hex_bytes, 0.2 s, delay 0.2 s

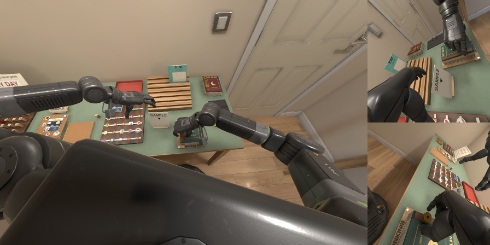R -7 592 239, 1 100 -1, -100 1 8, 21, tips 15 23 124, 16 73 126, 7 44 68, -10 41 61, -22 40 55. L -207 507 330, 0 100 0, -87 0 -50, 96, tips 15 23 117, 21 -117 118, 4 -118 119, -13 -118 115, -28 -115 94. Base. Head 17 62. Camera 669, 0 88 47, 100 0 0

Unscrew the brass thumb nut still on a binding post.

809805802804803D3DC6C80080080080080080080080080080180280C800800800800800800800800800000800800800800800800800800800800800800800800800800800800800800
